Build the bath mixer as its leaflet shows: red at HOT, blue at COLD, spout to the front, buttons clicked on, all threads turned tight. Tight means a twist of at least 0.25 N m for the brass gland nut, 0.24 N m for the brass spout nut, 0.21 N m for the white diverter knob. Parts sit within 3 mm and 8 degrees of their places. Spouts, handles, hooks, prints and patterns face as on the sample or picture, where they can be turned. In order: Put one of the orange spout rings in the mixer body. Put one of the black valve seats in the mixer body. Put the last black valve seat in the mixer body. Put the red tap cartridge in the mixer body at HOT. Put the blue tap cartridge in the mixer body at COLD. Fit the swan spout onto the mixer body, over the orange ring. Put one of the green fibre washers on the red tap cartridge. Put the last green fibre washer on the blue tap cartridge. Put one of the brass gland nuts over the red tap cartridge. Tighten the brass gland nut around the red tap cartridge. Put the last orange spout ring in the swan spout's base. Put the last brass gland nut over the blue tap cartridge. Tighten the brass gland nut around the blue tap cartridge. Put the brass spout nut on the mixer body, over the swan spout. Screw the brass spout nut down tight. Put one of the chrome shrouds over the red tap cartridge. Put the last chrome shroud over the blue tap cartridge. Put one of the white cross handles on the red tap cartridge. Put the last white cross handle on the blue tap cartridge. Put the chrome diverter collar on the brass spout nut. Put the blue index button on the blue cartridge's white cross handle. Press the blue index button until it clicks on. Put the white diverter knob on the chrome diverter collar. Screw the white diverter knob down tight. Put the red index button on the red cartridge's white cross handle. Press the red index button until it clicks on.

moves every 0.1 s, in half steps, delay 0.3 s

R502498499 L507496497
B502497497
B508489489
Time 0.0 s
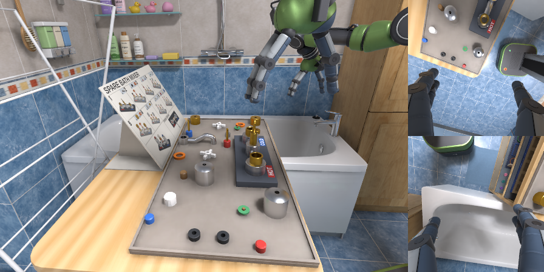C526 R609564494500600500402500481126t500425646i512574647m488574647e645501423 L536523347501600500598500519126t500575645i512426647m488426647e598443319

B516477478
B524465467
B530455459
B534448453
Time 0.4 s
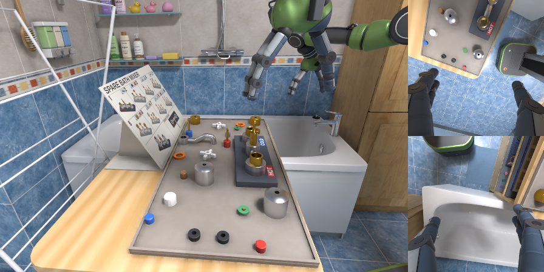C526 R610563499500600501401500484126t500425646i512574647m488574647e643501428 L534523354500600500599500516126t500575645i512426647m488426647e594443326

B535444450
B535444449
B533448451
R510494492 B530454456
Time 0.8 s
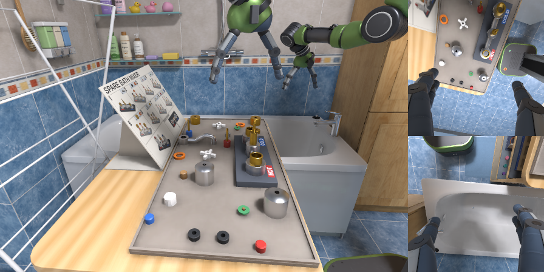C526 R612564527500600500400500496126t500425646i512574647m488574647e637501451 L517524393501600500600499504126t500575645i512426647m488426647e575443356

B525462464
B519472473
B511484484
R502494493
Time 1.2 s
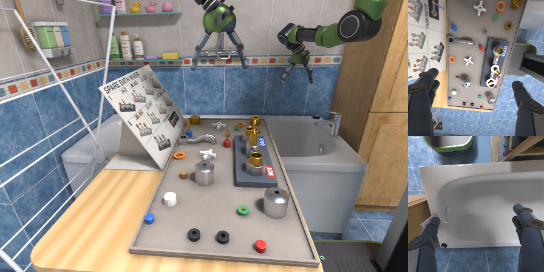C526 R620565553500600499400500509126t500425646i512574647m488574647e635501473 L508524433501600499600499491126t500575645i512426647m488426647e561443387

L511494485
hold
hold
hold
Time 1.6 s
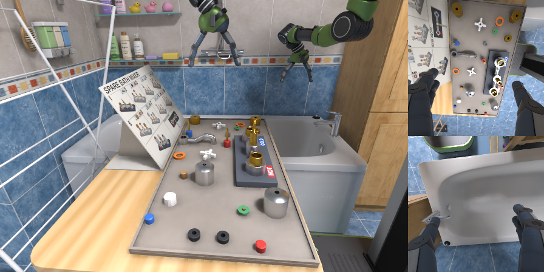C526 R622564558500600500401500512126t500425646i512574647m488574647e635501478 L507524441501600499599499488126t500575645i512426647m488426647e558443394

hold
hold
hold
hold
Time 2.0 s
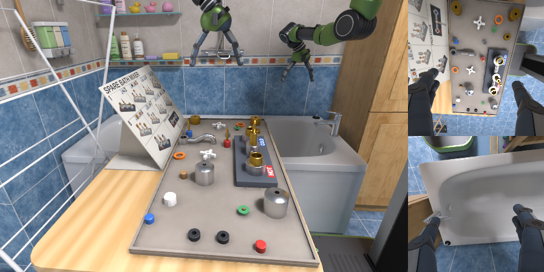C526 R622564558500600500401500512126t500425646i512574647m488574647e634501479 L508523440500600499599500488126t500575645i512426647m488426647e558442394

hold
hold
hold
hold
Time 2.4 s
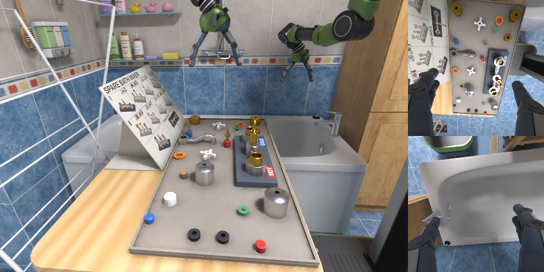C526 R622564558500600500401500512126t500425646i512574647m488574647e634501479 L507523440500600499599500488126t500575645i512426647m488426647e558442395

hold
hold
hold
hold
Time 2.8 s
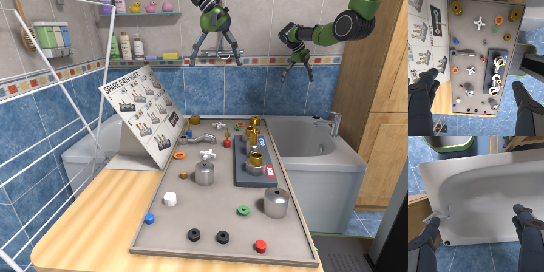C526 R622564558500600500401500512126t500425646i512574647m488574647e634501479 L508523440500600499599500488126t500575645i512426647m488426647e558442395

hold
hold
hold
hold
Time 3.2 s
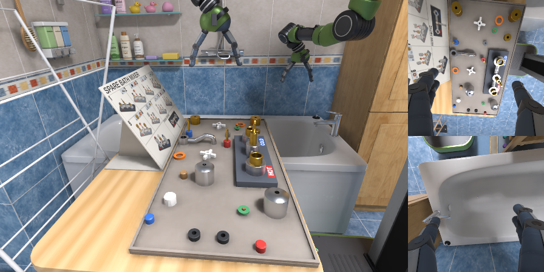C526 R622564558500600500401500512126t500425646i512574647m488574647e634501479 L508523440500600499599500488126t500575645i512426647m488426647e558442394

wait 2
R495488491510506503500t500507500i500493500m500493500 L494508490500488506500t500492500i500508500m500508500
R485478484522512507500t500512500i500488500m500488500 L480522486501474513500t500488500i500512500m500512500
R471472475539522513500t500511500i500489500m500489500 L462542478501454519500t500489500i500511500m500511500
R459472465554530522500t500510499i500490499m500490499 L449554473502438523500t500489500i500511500m500511500
R441476452560538533500t500511500i500489500m500489500 L441560465502424523500t500489500i500511500m500511500
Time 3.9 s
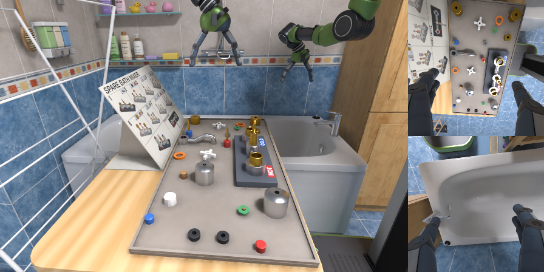C526 R621564558500600502401499513123t500429646i512569647m488569647e635501477 L507524440499600499600501491122t500570646i512431647m488431647e559445393

R424478441557546542500t500511500i500489500m500489500 L443562462504416522500t500489500i500511500m500511500
R398480430542554553500t500512500i500488500m500488500 L447560458505412518500t500489500i500511500m500511500
R377482419521560560500t500511500i500489500m500489500 L453558456506408515500t500489498i500511497m500511497
R359484413499562565500t500511500i500489500m500489500 L461556455508408510500t500489493i500511492m500511492
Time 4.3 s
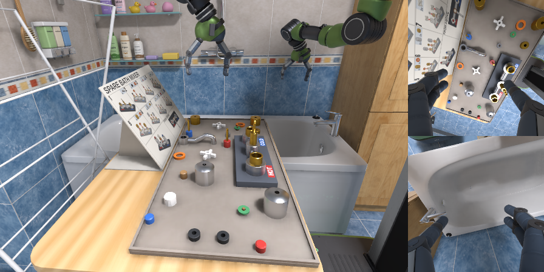C526 R614560553491596528405484526094t500444646i512555647m488555647e640504461 L499532436489599498597511522093t500556646i512446647m488446647e559452388

R349488408482562565500t500511500i500488500m500488500 L469556452508408505500t500488487i500512486m500512486
R346492405470560561500t500512500i500488500m500488500 L479552450511408500500t500490491i500506495m500506495
R343492404459558556500t500512500i500488500m500488500 L485550450513408495500t500491498i500506499m500506499
R341494403453556550500t500503499i500498499m500498499 L494546451515410490500t500497494i500504494m500504494
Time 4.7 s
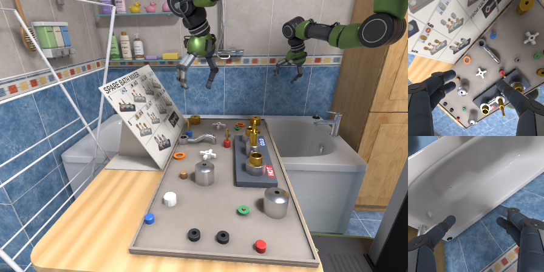C526 R595557542475586545426453548067t500457646i512541647m488541647e644505453 L491541430484598493575517564064t500542642i512461642m488461642e561461381

R341496403446556544500t500512497i500491498m500491498 L499544453517412487500t500496498i500504498m500504498
R339498403443558535500t500503500i500498500m500498500 L504536460516420485500t500502497i500499497m500499497
R339498405441560525500t500510498i500492499m500492499 L507530467516432485500t500499499i500500499m500500499
R338500406440562510500t500500501i500499501m500499501 L508526477513450489500t500491496i500506497m500506497
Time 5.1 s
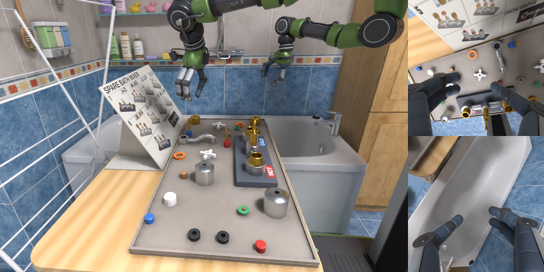C526 R571557528464585539460448576046t500468645i512531646m488531646e642505456 L488549423490599493537510592046t500532633i512469634m488469634e564469374

R338500408438564496500t500506499i500495499m500495499 L507524484508468493500t500500499i500500499m500500499
R339502410441566480500t500497502i500501501m500501501 L505516492506482498500t500493495i500506496m500506496
R342504411445568468500t500497501 Lt500505500i500497499m500497499
R342506411452572458500 Lt500505500
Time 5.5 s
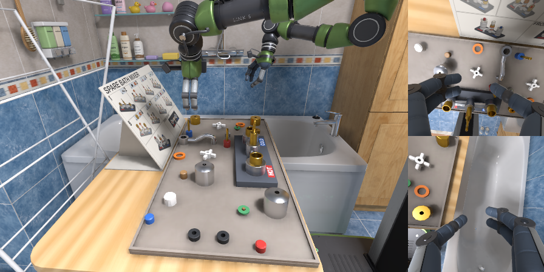C526 R547557514464590525493470595032t500476644i512525646m488525646e631503463 L489554418499600499503502600039t500527630i512471632m488471632e567474370

R340508407460574457500
R339512405472580466500
R344516406481582477500
R363522416489580489500
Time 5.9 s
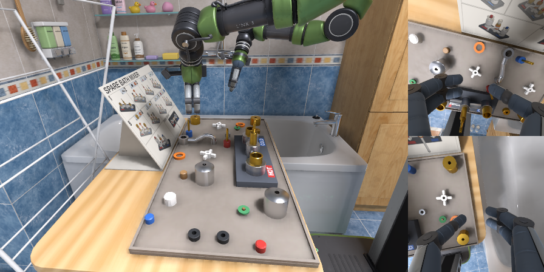C526 R523559501485599508526496596035t500474645i512525647m488525647e609496472 L490556418500600500498500600044t500531629i512470631m488470631e568476369

R387528430497570497500
R424534452500550500500
R455534472501530502500
R480526486
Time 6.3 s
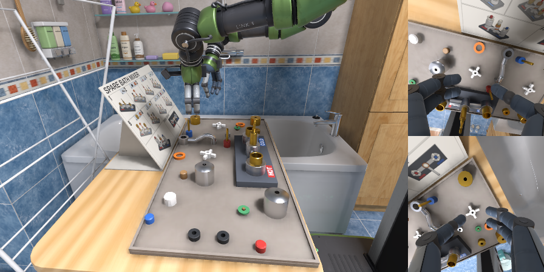C526 R501562487501600500563500578035t500473645i512526647m488526647e590486472 L489556418500600500498500600047t500533629i512469631m488469631e568476369

hold
hold
hold
R502496499
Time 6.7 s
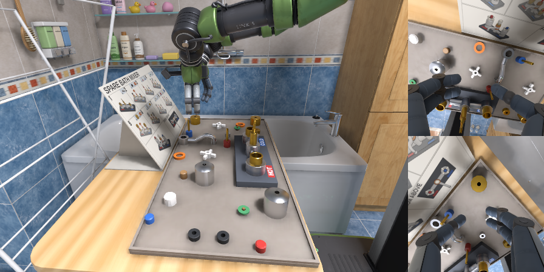C526 R493567482501600500575500566035t500473645i512526647m488526647e585482471 L490556418500600500498500600047t500533629i512469631m488469631e568476369

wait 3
R504496499 L503496497
R505494496 L505494496
hold
hold
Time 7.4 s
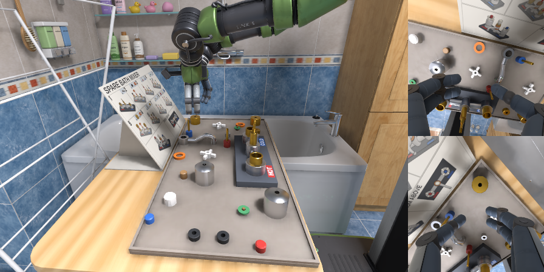C526 R493568482500600500575500566035t500473645i512526647m488526647e585482471 L489556418500600500498500600047t500533629i512469631m488469631e568476369

hold
hold
hold
hold
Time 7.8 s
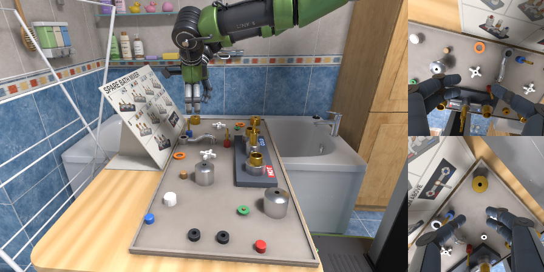C526 R493567482500600500575500566035t500473645i512526647m488526647e585482471 L490556418500600500498500600047t500533629i512469631m488469631e568477369

R502496499
Re496506501 Le496504501
hold
Re502522499 Le500520500
Re504528499 Le500524500
Re506534498 Le502532499
Re506538498 Le502534499
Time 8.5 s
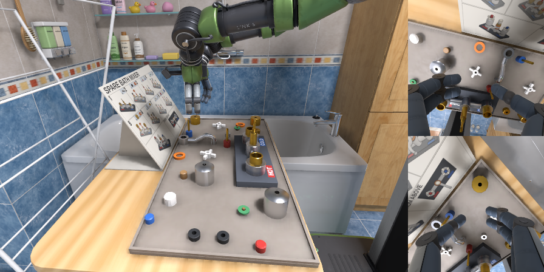C526 R493567482500600500575500566035t500473645i512526647m488526647e586484470 L490556418500600500498500600047t500533629i512469631m488469631e569478369

Re504540499 Le502536499
Re504544499 L503496497e500540500
Re504546499 Le500544500
R504496499e504550499 L504496499e500548500
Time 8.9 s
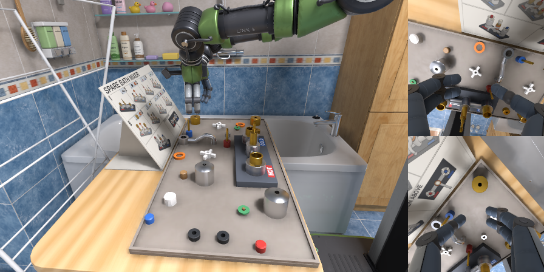C526 R493567482500600500575500566035t500473645i512526647m488526647e587490470 L490556418500600500498500600047t500533629i512469631m488469631e570484368

Re504552499 Le498550501
Re502556499 Le498552501
Re500556500 Le496552501
Re498556501 Le494552502
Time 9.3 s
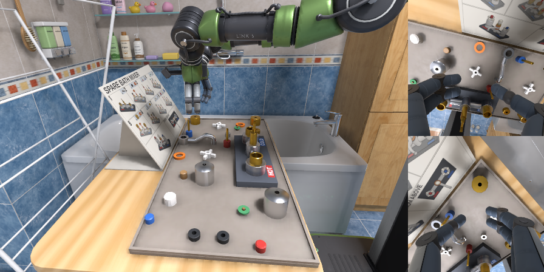C526 R493567482500600500575500566035t500473645i512526647m488526647e589498469 L490556418500600500498500600047t500533629i512469631m488469631e571492368

Re496556501 Le493552503
Re496556501 Le493552503
Re494556500 Le491550504
Re492554501 Le491550504
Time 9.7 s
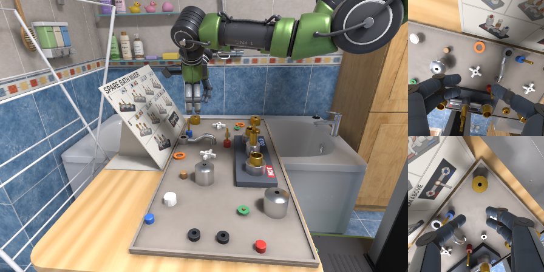C526 R493567482500600500575500566035t500473645i512526647m488526647e590507469 L490556418500600500498500600047t500533629i512469631m488469631e571501368

Re490552502 Le489548504
Re490550502 Le489546504
Re488548502 Le487544505
Re488548502 Le487544505
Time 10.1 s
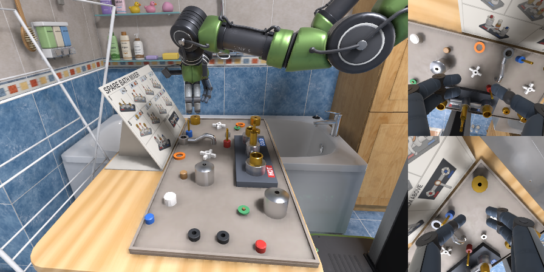C526 R493567482500600500575500566035t500473645i512526647m488526647e590516469 L490555418500600500498500600047t500533629i512469631m488469631e571509368

Re486548503 Le487544505
Re486548503 Le485544506
Re484548504 Le485542506
Re484546504 Le483542506
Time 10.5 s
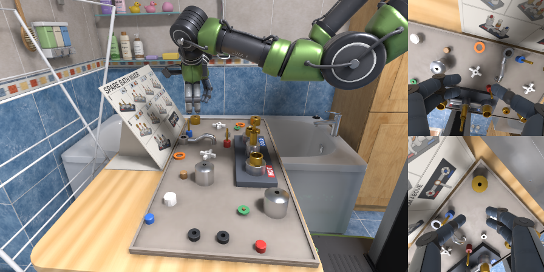C526 R493567482500600500575500566035t500473645i512526647m488526647e589524470 L490555418500600500498500600047t500533629i512469631m488469631e570517368

Re484546504 Le483540506
Re482544505 Le483540506
Re482544505 Le483538506
Re481542505 Le481538507
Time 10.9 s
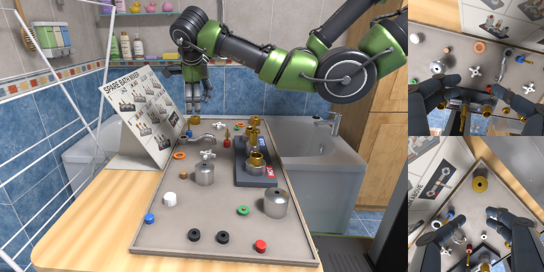C526 R493567482500600500575500566035t500473645i512526647m488526647e587532470 L490555418500600500498500600047t500533629i512469631m488469631e568524369

R501498497e481542505 Le481538507
Re481542505 Le481538507
Re481540505 Le481536507
Re481536505 Le483530506
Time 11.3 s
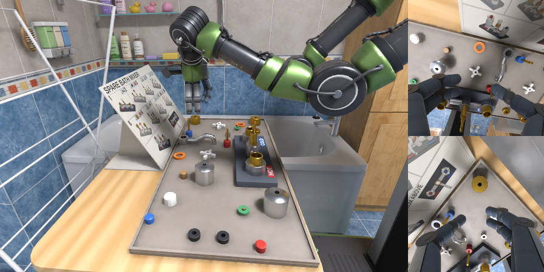C526 R493567482500600500575500566035t500473645i512526647m488526647e585539471 L490555418500600500498500600047t500533629i512469631m488469631e566530370

R502498499e482530505 L503500497e485526506
Re484524504 Le487520505
Re486520503 Le487516505
Re488516502 Le489512504
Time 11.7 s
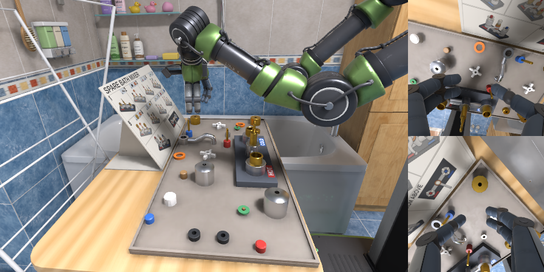C526 R493567482500600500575500566035t500473645i512526647m488526647e583545471 L490555418500600500498500600047t500533629i512469631m488469631e564536371

Re490514502 Le491510504
R501500497
Re494508500 L502500499e493504503
hold
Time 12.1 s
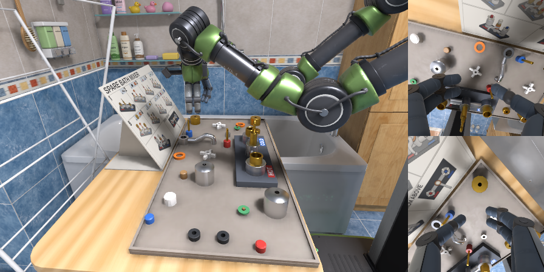C526 R493567482500600500575500566035t500473645i512526647m488526647e581548472 L490555417500600500498500600047t500533629i512469631m488469631e563539371

hold
hold
hold
L485502499
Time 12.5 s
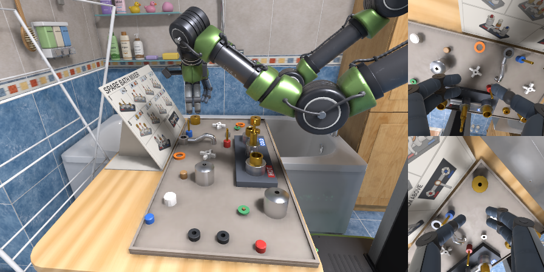C526 R493567482500600500575500566035t500473645i512526647m488526647e581549472 L490556418500600500498500600047t500533629i512469631m488469631e562540371

L467508502497500499500
L445534506496502500500
L433562509
L439584508496502500500
L455588505
